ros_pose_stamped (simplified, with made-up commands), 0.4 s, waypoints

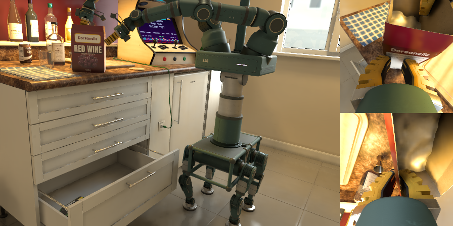R 595 -653 927, 25 -13 -96, 68 73 8, 2. L 544 -508 886, 53 -55 -65, -72 -69 0, 26. Camera 1549 598 936, -79 -54 -28, -58 81 6
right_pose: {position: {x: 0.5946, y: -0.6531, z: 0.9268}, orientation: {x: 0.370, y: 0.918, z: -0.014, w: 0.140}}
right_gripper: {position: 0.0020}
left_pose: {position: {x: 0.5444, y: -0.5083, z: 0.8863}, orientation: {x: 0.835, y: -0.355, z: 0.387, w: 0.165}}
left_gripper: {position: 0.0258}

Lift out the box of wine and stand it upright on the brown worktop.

right_pose: {position: {x: 0.5954, y: -0.6513, z: 0.9257}, orientation: {x: 0.371, y: 0.918, z: -0.009, w: 0.140}}
right_gripper: {position: 0.0200}
left_pose: {position: {x: 0.5453, y: -0.5086, z: 0.8873}, orientation: {x: 0.834, y: -0.355, z: 0.390, w: 0.165}}
left_gripper: {position: 0.0391}
